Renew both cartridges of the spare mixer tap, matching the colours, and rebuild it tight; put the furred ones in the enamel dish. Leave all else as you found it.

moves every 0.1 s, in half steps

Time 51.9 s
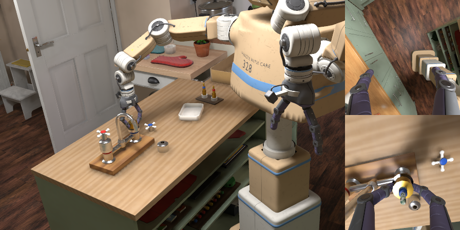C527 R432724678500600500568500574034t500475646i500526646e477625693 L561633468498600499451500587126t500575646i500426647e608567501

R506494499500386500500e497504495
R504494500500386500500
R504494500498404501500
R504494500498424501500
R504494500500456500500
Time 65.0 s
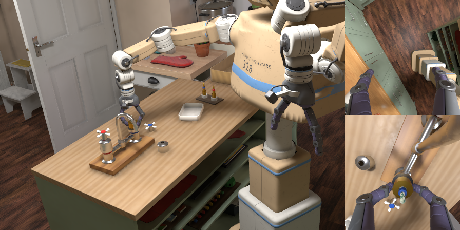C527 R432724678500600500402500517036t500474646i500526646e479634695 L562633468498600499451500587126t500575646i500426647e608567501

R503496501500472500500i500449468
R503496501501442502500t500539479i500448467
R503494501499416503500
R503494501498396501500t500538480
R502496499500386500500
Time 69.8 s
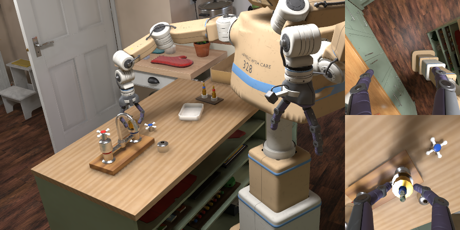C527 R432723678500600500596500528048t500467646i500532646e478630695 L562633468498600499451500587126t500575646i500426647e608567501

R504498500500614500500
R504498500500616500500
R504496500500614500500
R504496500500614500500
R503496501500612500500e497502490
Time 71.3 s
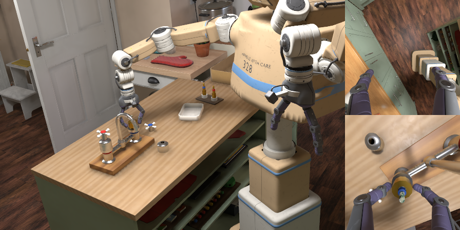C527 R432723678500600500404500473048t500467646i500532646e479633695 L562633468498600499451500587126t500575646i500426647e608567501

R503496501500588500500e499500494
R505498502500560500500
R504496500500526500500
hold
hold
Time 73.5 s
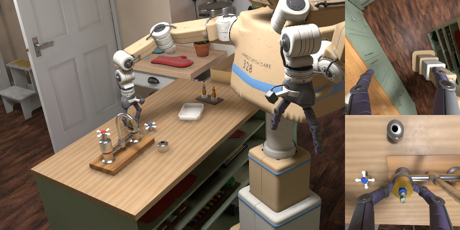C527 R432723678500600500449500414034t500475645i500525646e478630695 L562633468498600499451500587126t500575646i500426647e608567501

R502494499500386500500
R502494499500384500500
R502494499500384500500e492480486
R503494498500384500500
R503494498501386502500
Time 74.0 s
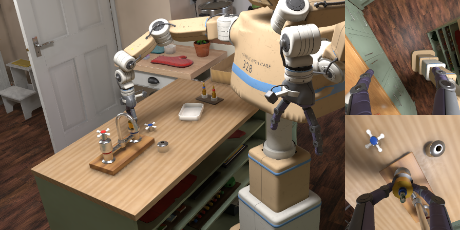C527 R432723678500600500549500413034t500475645i500525646e477626694 L562633468498600499451500587126t500575646i500426647e608567501

R502494496501386502500
R503494498500386500500e498500492
R503494498500384500500e500508496
R503494498500386500500
R503494498500384500500e498502492
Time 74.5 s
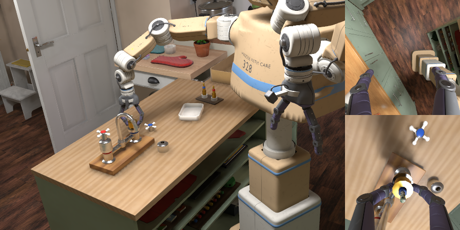C527 R432723678500600500600500500034t500475645i500525646e477625694 L561633468498600499451500587126t500575646i500426647e608567501

R505494497500384500500
R505494497500388500500e502504495
R505494497500386500500
R505494497500384500500e499504494
R506494499500384500500
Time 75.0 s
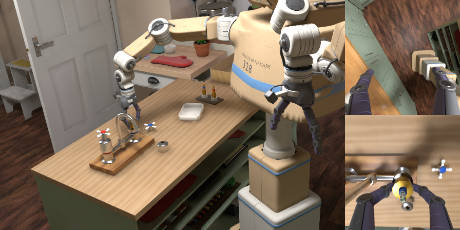C527 R432723678500600500551500586034t500475645i500526646e477625694 L561633468498600499451500587126t500575646i500426647e608567501

R504494500498386501500e496502498
R504494500500394500500
R504494500500410500500
R504494500500438500500
R504494500500472500500
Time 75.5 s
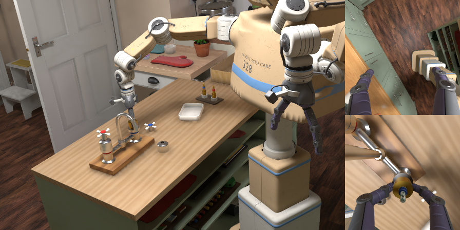C527 R432723678500600500477500597034t500475645i500526646e477624693 L562633468498600499451500587126t500575646i500426647e608567501

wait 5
R505492502
hold
hold
Rt500530487i500457477
Rt500511497i500483495
Rt500499500i500501500
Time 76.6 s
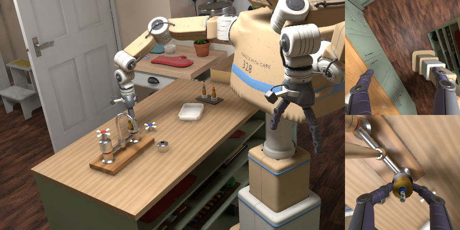C527 R432723678500600500476500597036t500474646i500526647e477623693 L562633468498600499451500587126t500575646i500426647e608567501

Rt500497500i500503500
Rt500496500i500504500
Rt500495500i500505500
hold
Rt500498500i500502500
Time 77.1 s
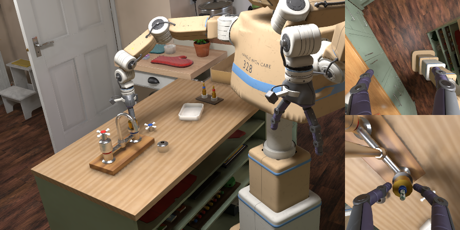C527 R432723678500600500476500597048t500467646i500532647e477623693 L562633468498600499451500587126t500575646i500426647e608567501

R502498499500504500500
R504498500498528501500
R504496500498558501500
R503496501500586500500
R503496501502604499500
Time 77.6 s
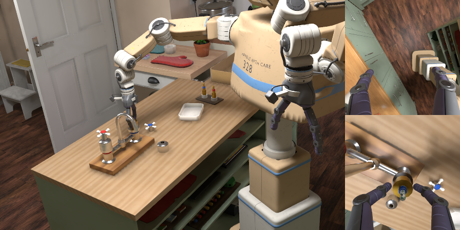C527 R432723678500600500524500597048t500467646i500532647e477625694 L562633468498600499451500587126t500575646i500426647e608567501

R504498500500612500500
R503498501500616500500
R504496502500614500500
R504496500500612500500
R504496500500616500500
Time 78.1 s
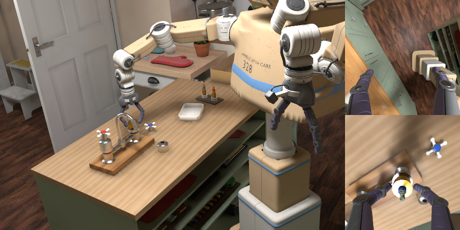C527 R432723678500600500596500528048t500467646i500532647e478629696 L562633468498600499451500587126t500575646i500426647e608567501

R504498500500616500500
R503498501500614500500
R502496499500614500500
R503496498500614500500
R504498500500614500500
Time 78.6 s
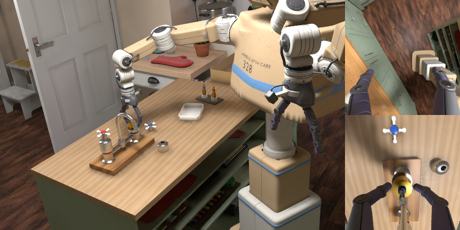C527 R432723678500600500572500431048t500467646i500532647e479632696 L562633468498600499451500587126t500575646i500426647e608567501

R503496501500612500500e494500490
R504496500500614500500
R504496500500616500500e495498491
R505498502500614500500
R502496499500614500500e499500489
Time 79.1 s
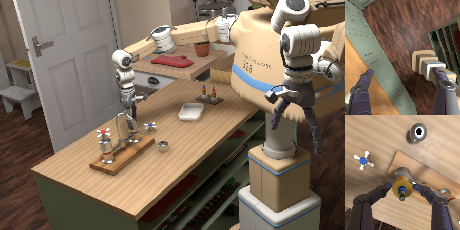C527 R432723678500600500475500403048t500467646i500532647e479633696 L562633468498600499451500587126t500575646i500426647e608567501

R504496500500614500500
R504496500500612500500e502500495
R505498502500614500500e496494493
R502496499498614501500
R502496499498612501500
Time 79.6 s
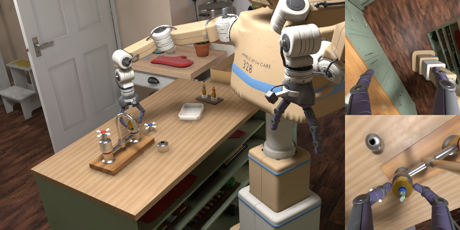C527 R432723678500600500404500472048t500467646i500532647e479632695 L562633468498600499451500587126t500575646i500426647e608567501

R504496502500596500500e499502494
R504496500500576500500
R504496500500544500500
R504498500500516500500
hold
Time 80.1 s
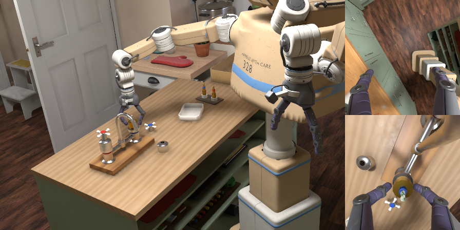C527 R432723678500600500402500518048t500467646i500532647e479633695 L562633468498600499451500587126t500575646i500426647e608567501

hold
hold
hold
R503498501
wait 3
Rt500504500i500495500
hold
Rt500504500i500495500
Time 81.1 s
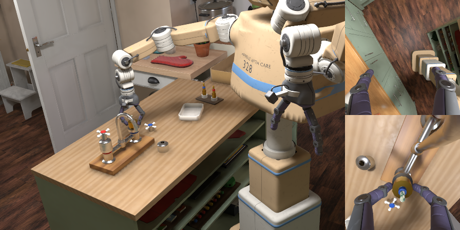C527 R432723678500600500402500518040t500471646i500528647e479633695 L562633468498600499451500587126t500575646i500426647e608567501

Rt500504500i500495500
Rt500504500i500499500
Rt500507499i500489497
Rt500521492i500467486
Rt500534483i500450470
R504498500500484500500t500537480i500448466
R504496500500456500500t500538480i500447466
R503496501500424500500
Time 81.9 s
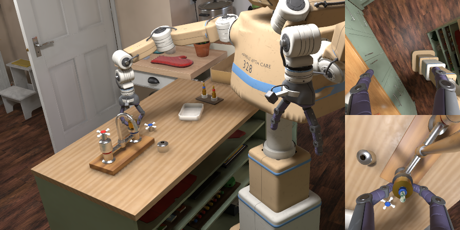C527 R432723678500600500400500496034t500475645i500526646e479633695 L562633468498600499451500587126t500575646i500426647e608567501

R503496501500400500500t500537481e498484492
R503496501500388500500
R503496501500382500500
R502496499500384500500
R502494499500382500500
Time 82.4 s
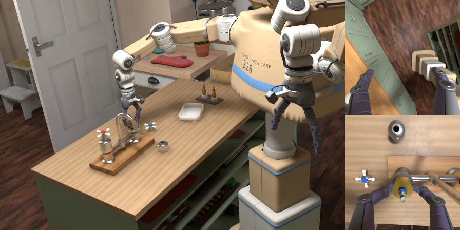C527 R432723678500600500452500412034t500475645i500526646e478630695 L562633468498600499451500587126t500575646i500426647e608567501

R502496499500380500500
R502496499500384500500
R503496498500384500500e497482490
R503496498500382500500
R503494498500384500500
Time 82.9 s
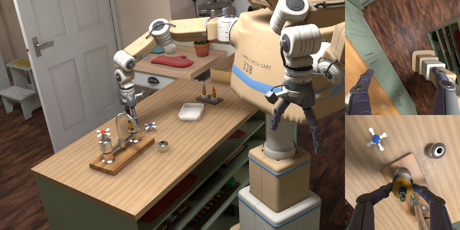C527 R432723678501600500555500416034t500475645i500526646e477626694 L562633468498600499451500587126t500575646i500426647e607567501

R503496498500382500500e500496491
R503496498498384501500
R503496498498380501500e502500495
R503496498501384502500e500506496
R503496498501384502500
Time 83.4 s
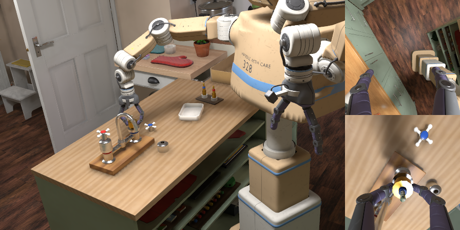C527 R432723678500600500600500508034t500475645i500526646e477625694 L562633468498600499451500587126t500575646i500426647e608567501

R503496498500384500500e498504492
R503496498500382500500
R506496499500382500500e497502495
R506496499500382500500
R504496500500382500500e499504494
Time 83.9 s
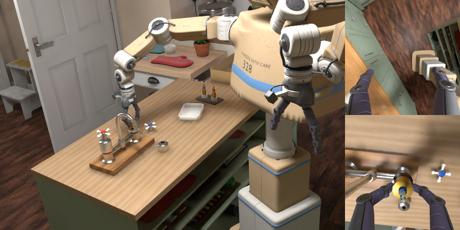C527 R432723678500600500541500591034t500475645i500526646e477624694 L561633468498600499451500587126t500575646i500426647e608567501

R504496500500382500500
R504492500500400500500
R504488500500432500500
R504488500500464500500
R503492501498486501500
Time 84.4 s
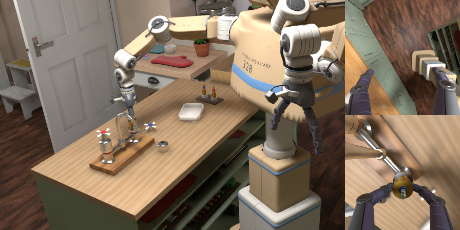C527 R432722678500600500477500597034t500475645i500526646e477622693 L562633468498600499451500587126t500575646i500426647e608567501

hold
R503496501500500500500
hold
hold
R504486500t500534483i500451471
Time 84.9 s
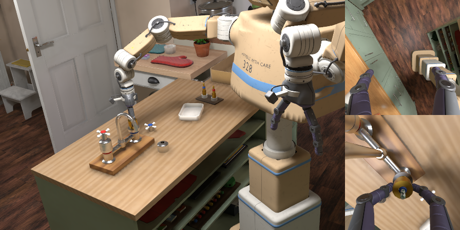C527 R432721678500600500476500597034t500475645i500526646e477622694 L562633468498600499451500587126t500575646i500426647e608567501

R504476500t500532485i500453474
R503466501t500530487i500455477
R504456502t500529488i500457478
R504444500t500528488i500458479
R504438500t500527489i500459480
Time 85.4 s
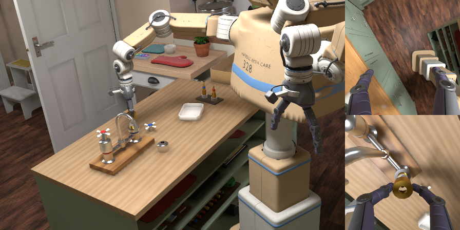C527 R432711678500600500476500597035t500475645i500526646e478617696 L562633468498600499451500587126t500575646i500426647e608567501

R504450500
R503464501i500460481
R503482501t500526489
hold
R504496500t500526490
R504496500
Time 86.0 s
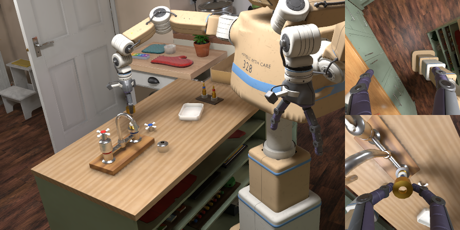C527 R432705678500600500476500597035t500475645i500526646e479613697 L562633468498600499451500587126t500575646i500426647e608567501

R504494500500502500500
R508484502500514500500
R515478506501528502500
R534500515501544502500
R554532527500556500500
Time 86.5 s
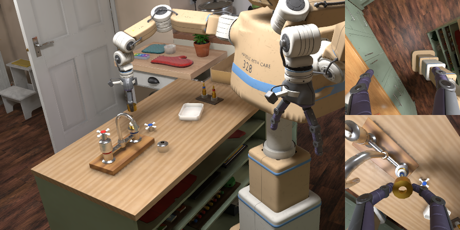C527 R435704680500600500495500600035t500474645i500526646e481613702 L562633468498600499451500587126t500575646i500426647e608567501

R569556537500562500500
R575566540500566500500
R576566537498568501500
R576570537497570499500
R570576534499572498500
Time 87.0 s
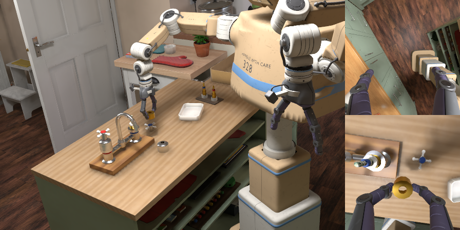C527 R454721690500600500553500585035t500474645i500526646e490622718 L562633468498600499451500587126t500575646i500426647e608567501

R560580528500570500500
R544586521500568500500
R528586514500564500500
R515568506500548500500
R507546501498528501500
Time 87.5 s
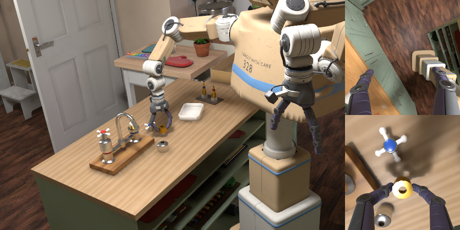C527 R464744695501600500591499542035t500474645i500526646e491631717 L561633468498600499451500587126t500575646i500426647e608567501

R504532500499512503500
R503522501
R503510501
R502500499500500500500
hold
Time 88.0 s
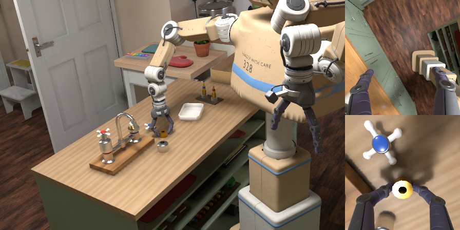C527 R464749695500600500593500537035t500474645i500526646e490634715 L562633468498600499451500587126t500575646i500426647e608567501

hold
R502498499t500520493i500469488
Rt500507498i500489497
Rt500499500i500501500
R503498501t500497500i500503500
Rt500496500i500504500
Rt500494500i500506500
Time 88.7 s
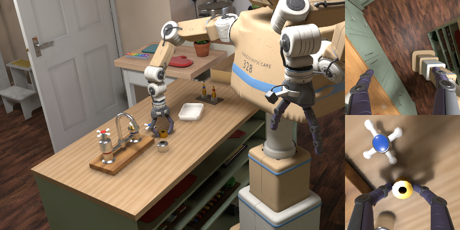C527 R464750695500600500593500537042t500471645i500529646e490634715 L562633468498600499451500587126t500575646i500426647e608567501

hold
Ri500503500
R502494499
R502484499
R503468501
